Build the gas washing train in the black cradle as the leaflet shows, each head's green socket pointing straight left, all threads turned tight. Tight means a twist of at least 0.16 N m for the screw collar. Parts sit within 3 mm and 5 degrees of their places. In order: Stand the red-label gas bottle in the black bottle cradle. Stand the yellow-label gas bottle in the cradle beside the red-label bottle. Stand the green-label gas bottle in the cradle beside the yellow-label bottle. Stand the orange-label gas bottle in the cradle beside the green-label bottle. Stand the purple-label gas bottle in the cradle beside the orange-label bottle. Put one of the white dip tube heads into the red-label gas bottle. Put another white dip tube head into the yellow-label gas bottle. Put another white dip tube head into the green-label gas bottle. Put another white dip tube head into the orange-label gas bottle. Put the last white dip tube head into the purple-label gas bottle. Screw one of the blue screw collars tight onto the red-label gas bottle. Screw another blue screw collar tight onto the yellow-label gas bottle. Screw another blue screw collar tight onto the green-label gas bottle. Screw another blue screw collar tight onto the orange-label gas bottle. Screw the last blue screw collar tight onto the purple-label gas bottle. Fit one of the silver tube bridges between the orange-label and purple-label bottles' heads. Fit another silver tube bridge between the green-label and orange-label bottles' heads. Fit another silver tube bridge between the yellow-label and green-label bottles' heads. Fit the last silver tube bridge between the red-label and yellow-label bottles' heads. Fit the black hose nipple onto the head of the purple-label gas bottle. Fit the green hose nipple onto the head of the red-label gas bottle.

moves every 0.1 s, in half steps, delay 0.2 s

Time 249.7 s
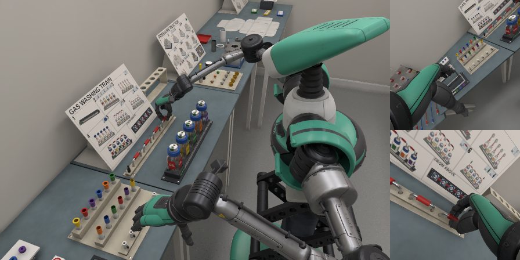C539 R458720546499600499407500537010t515534624i524558626m506559625r490540563l479539557e558642562 L476656351500600500586500449096t515512623i521394624m504394625r487393622l472396602e568644314

Rm500497499r500500497l500500498
R500488500
R500468500r500501498l500501498e502486501
R508442498e516476506
R522422490e532474513
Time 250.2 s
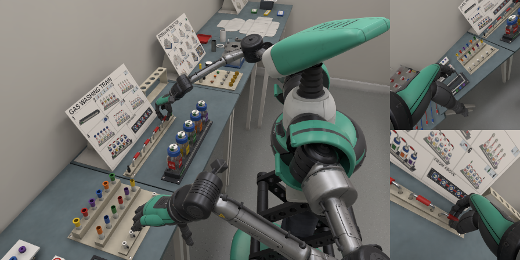C539 R458719546500600499407500537010t515533625i524558625m506559625r490540560l479540554e558641562 L476656351500600500586500449096t515512623i521394624m504394625r487393622l472396602e568644314

R547414482r500501499l500501499e554478520
R570422475500498498500e565484521
R581426470
R586430466
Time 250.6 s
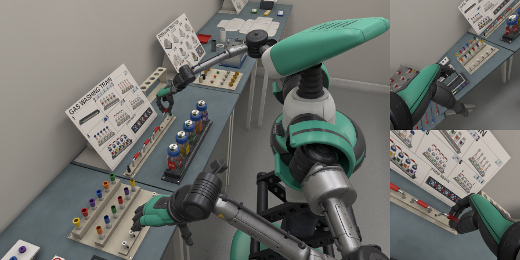C539 R464704544499600499407499537010t515533625i524558625m506559625r490541558l478541552e568636566 L476656351500600500586500449096t515512623i521394624m504394625r487393622l472396602e568644314

R588430466
R588432466500498498500
R586432466
R585432467500498498500
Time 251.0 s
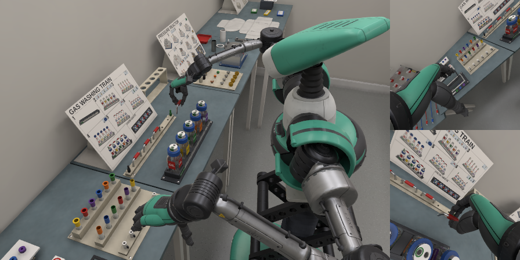C539 R481690538499600500407499537010t515533625i524558625m506559625r490541558l478541552e583637569 L476656351500600500586500449096t515512623i521394624m504394625r487393622l472396602e568644314

R569454473
R541494484
R517518494
R504516499
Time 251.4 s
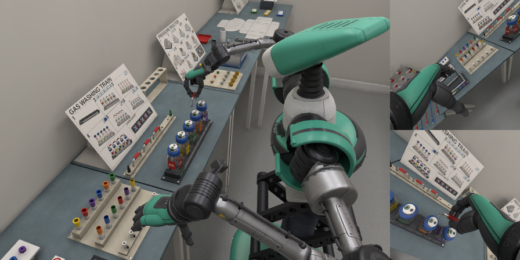C539 R497679532499600500407499536010t515533625i524558625m506559625r490541558l478541552e592640569 L476656351500600500586500449096t515512623i521394624m504394625r487393622l472396602e568644314

hold
hold
hold
hold
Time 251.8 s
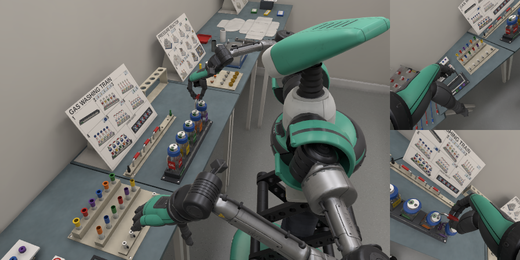C539 R498681531500600500407500536010t515533625i524558625m506559625r490541558l478541552e593640569 L476656351500600500586500449096t515512623i521394624m504394625r487393622l472396602e568644314

hold
hold
R500504502501502496500
R501508506500504492500
R499510506500506490500
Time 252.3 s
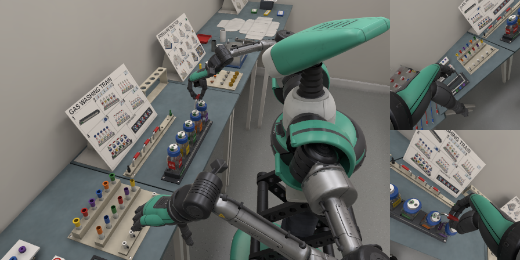C539 R498682531501600500407501536010t515533625i524558625m506559625r490541558l478541552e592640569 L476656351500600500586500449096t515512623i521394624m504394625r487393622l472396602e568644314

R499510506500506490500
R499510504500506492500
R501508504
R500506502
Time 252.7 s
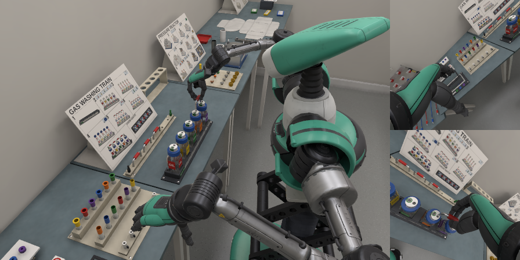C539 R498684533507600499409507540010t515533625i524558625m506559625r490541558l478541552e589639569 L476656351500600500586500449096t515512623i521394624m504394625r487393622l472396602e568644314

R502506500
hold
R500502500
R500502500
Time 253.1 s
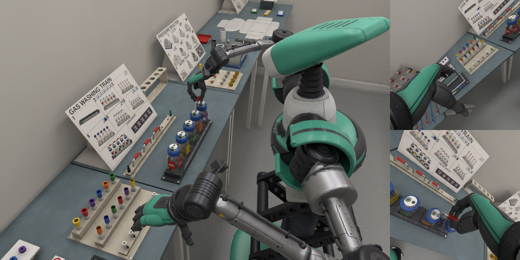C539 R498685533508600499409507540010t515533625i524558625m506559625r490541558l478541552e589639569 L476656351500600500586500449096t515512623i521394624m504394625r487393622l472396602e568644314

hold
R500502500
R500502500
R500504500
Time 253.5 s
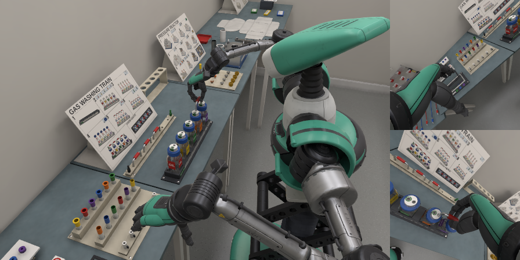C539 R498685533508600499409507540010t515533625i524558625m506559625r490541558l478541552e589639569 L476656351500600500586500449096t515512623i521394624m504394625r487393622l472396602e568644314

R500504500
R500504500
R500504500
R500506500
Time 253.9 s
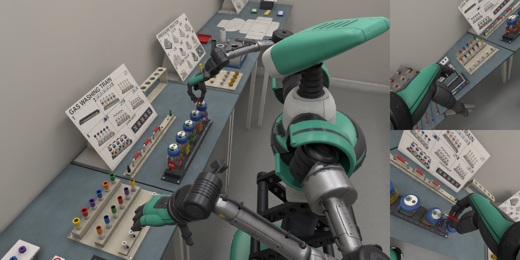C539 R498686533508600499409507540010t515533625i524558625m506559625r490541558l478541552e589639569 L476656351500600500586500449096t515512623i521394624m504394625r487393622l472396602e568644314

R500508500
Rt501505499i499497500m500498500
Rt500501500i500499500m500499500
R500500500t500499500i500501500m500501500
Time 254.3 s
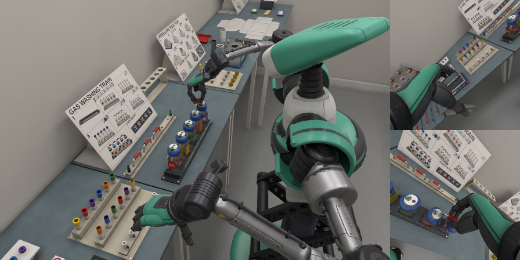C539 R498688533508600499409507540010t515533625i524558626m506559625r490541558l478541552e589639569 L476656351500600500586500449096t515512623i521394624m504394625r487393622l472396602e568644314

Rt500499500i500502500m500502500
Rt500498500i500503500m500503500
Rt500497500i500503500m500503500
Rt500495500i500507500m500506500r500500502l500499502
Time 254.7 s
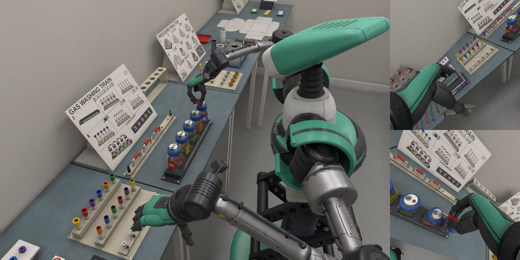C539 R498688533508600499409507540014t515531625i524560626m506561626r490541558l478541552e589639569 L476656351500600500586500449096t515512623i521394624m504394625r487393622l472396602e568644314

Rl500499504
Rr500499506
Rl500500503
Rr500499505
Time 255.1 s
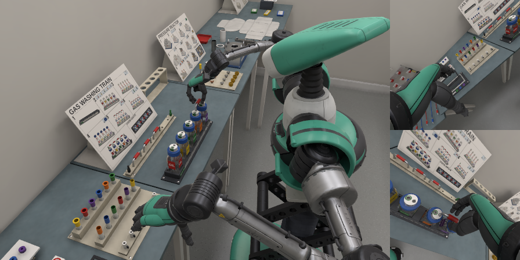C539 R498688533508600499409507540025t515527625i524566626m506567626r490541561l478540555e589639569 L476656351500600500586500449096t515512623i521394624m504394625r487393622l472396602e568644314

Rl500500502
hold
Rl501499503
Rl501499502
hold
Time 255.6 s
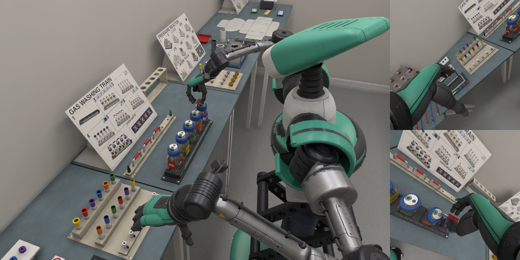C539 R498688533508600499409507540025t515526625i524567626m506567626r491540565l478540559e589639569 L476656351500600500586500449096t515512623i521394624m504394625r487393622l472396602e568644314

hold
R496472499t500499500i499502500m500501500
R485450498
R451458492501498504500
R416492486499496504500e426464492 Le500500502
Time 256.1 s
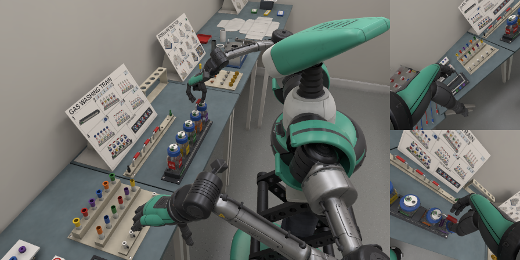C539 R497683533508600499409507540027t515526625i524568626m506568626r491540566l479539560e588638569 L476656351500600500586500449096t515512623i521394624m504394625r487393622l472396602e568644314

R395526483499496504500
R391544484501498506500
R395556483501498506500
R397558482499498506500
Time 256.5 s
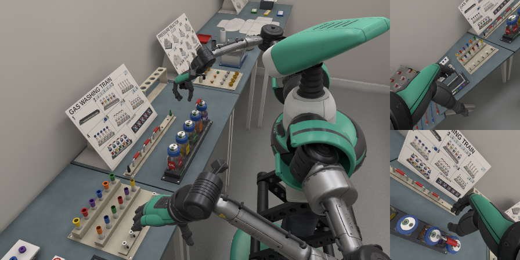C539 R478686530505600500408505538028t515525625i523569626m506568626r491540566l479539560e571632566 L476656351500600500586500449096t515512623i521394624m504394625r487393622l472396602e568644314

R397558484499496506500e410500462
R399562484499496506500
R420576487501498506500
R446590491501498506500
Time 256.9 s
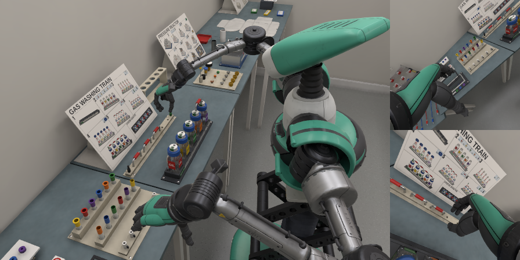C539 R457697526503600499407503536028t515525625i523569626m506568626r491540566l479539560e553633559 L476656351500600500586500449096t515512623i521394624m504394625r487393622l472396602e568644314

R475584498
R492564502
R502536501
R502514500
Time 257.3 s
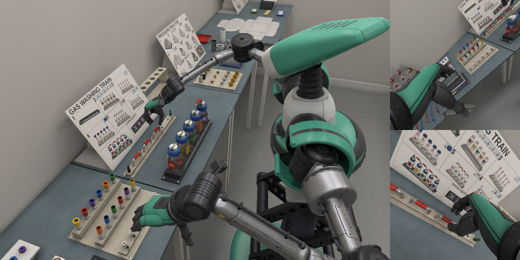C539 R450713525501600500406501535028t515525625i523569626m506568626r491540566l479539560e545639555 L476656351500600500586500449096t515512623i521394624m504394625r487393622l472396602e568644314

hold
R500500500
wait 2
R498510500t501505499i500497499m500498499e497496497
R498520500t501509498i500494499m500496499r500501498l500500498
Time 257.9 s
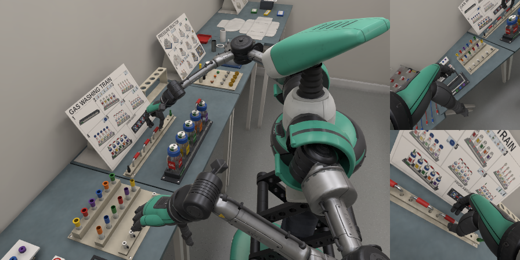C539 R450715525500600500406500535028t515525625i523569626m506568626r491540566l479539560e545640555 L476656351500600500586500449096t515512623i521394624m504394625r487393622l472396602e568644314

R498526500500502500500t500503499i500497499m500499499r499500500l500499500
R500524500t500505499i500497499m500498499r500500499l500500499
R500514500t500497501i500501500m500500501r500500502l500500501
Rt500497501m500500501
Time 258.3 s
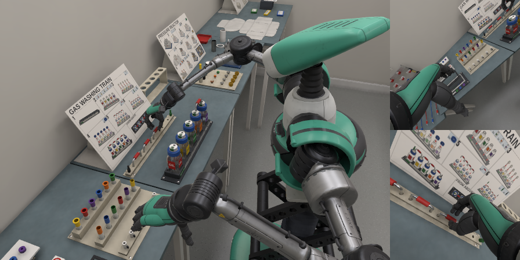C539 R450719525500600500407500536018t515531623i523564625m506565625r490540565l479539559e544641554 L476656351500600500586500449096t515512623i521394624m504394625r487393622l472396602e568644314

hold
Rt500501500i500499500m500497500
Rt500505500i500496500m500495500
Rm500495500
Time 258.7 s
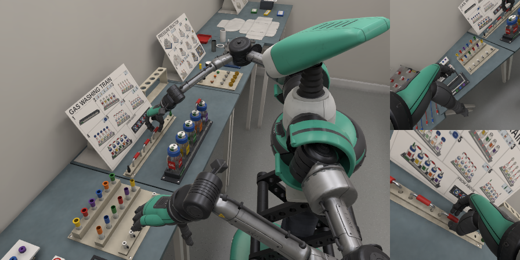C539 R450720525500600500407500536021t515529624i523565625m506565625r490540566l479539560e544641554 L476656351500600500586500449096t515512623i521394624m504394625r487393622l472396602e568644314

Rt500504500i500496500m500495500
Rt500504500i500496500m500495500
Rt500499500m500499500
Ri500496500
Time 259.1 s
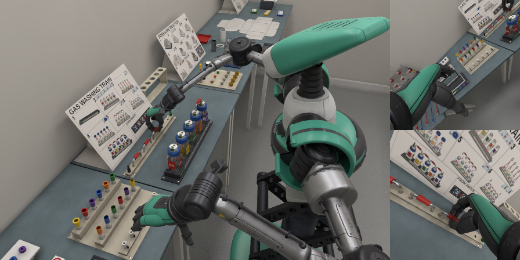C539 R450720525500600500407500536012t515533625i523561625m506560626r490540566l479539560e544641554 L476656351500600500586500449096t515512623i521394624m504394625r487393622l472396602e568644314

Rt500505499i500500499m500497499r500500499
Rt501511497i500499499m500495498r500500497l500500497
Rl501500497
Rt500508498i499498500r500500497
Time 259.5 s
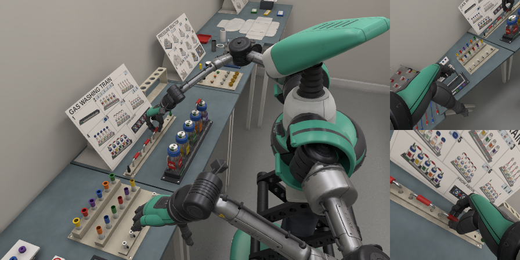C539 R450720525500600500407500536011t515533625i524559625m507559626r490540566l479539560e544641554 L476656351500600500586500449096t515512623i521394624m504394625r487393622l472396602e568644314

Ri499497499m499495498r500500497l501501498
Rl500500498
Rr500500497l500500498
Rr500500497l500500498
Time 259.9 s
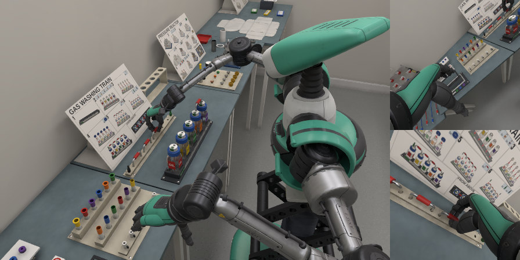C539 R450720525500600500407500536010t515534625i523560625m506559626r490540562l479540556e544641554 L476656351500600500586500449096t515512623i521394624m504394625r487393622l472396602e568644314

hold
R500488500
R500468500r499501499l500501499
R508442498
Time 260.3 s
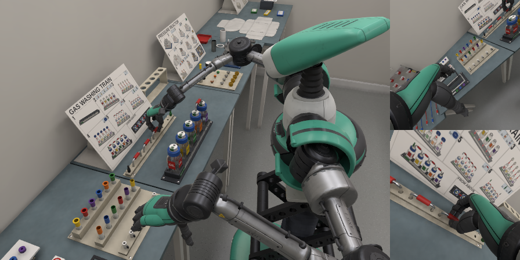C539 R450720525500600500407500536010t515534625i523559625m506559626r491540559l479540554e544641554 L476656351500600500586500449096t515512623i521394624m504394625r487393622l472396602e568644314

R525424494
R548416486r500501499l500501499e544464526
R571420478e555468532
R586428473e561476532
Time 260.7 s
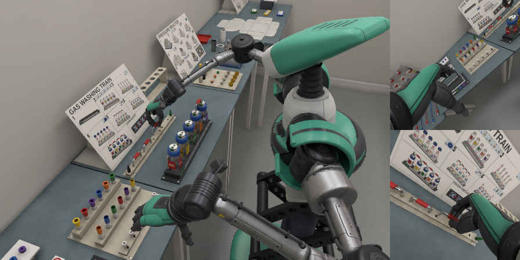C539 R453708524500600500407500536010t515534625i523559625m506559626r490541558l478541553e549636557 L476656351500600500586500449096t515512623i521394624m504394625r487393622l472396602e568644314

R590432472e561480528
R590428474e562482526
R592432473500498498500e563486520
R590432472
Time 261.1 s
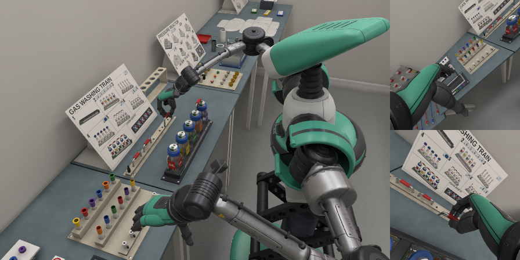C539 R469693519499600500407499536010t515534625i523559625m506559626r490542558l478542552e562632563 L476656351500600500586500449096t515512623i521394624m504394625r487393622l472396602e568644314

R588432472
R571454478
R544494487
R517518494
